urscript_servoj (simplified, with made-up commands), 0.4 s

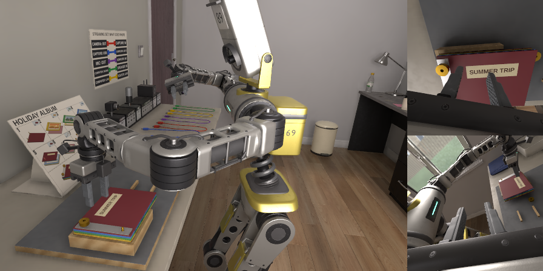R joints 74 93 -59 131 -15 57 -44, 280 -153 335, -2 97 -25, 93 -7 -36, 35. L joints 88 43 -86 90 -92 92 17, 493 218 117, 0 0 -100, -49 -87 0, 44. Torso joints 431. Base. Camera 262 888 545, -7 -94 -34, -100 6 4
right: servoj([1.2951, 1.6196, -1.0329, 2.2949, -0.2582, 0.9944, -0.7743])
right: rq_move(175)
left: servoj([1.5320, 0.7557, -1.5029, 1.5663, -1.6003, 1.6123, 0.3004])
left: rq_move(153)
set_torso([0.431])
set_base([0.000, 0.000, 0.0000])

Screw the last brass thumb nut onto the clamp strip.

left: servoj([1.5275, 0.6889, -1.4973, 1.5972, -1.6045, 1.6191, 0.6977])
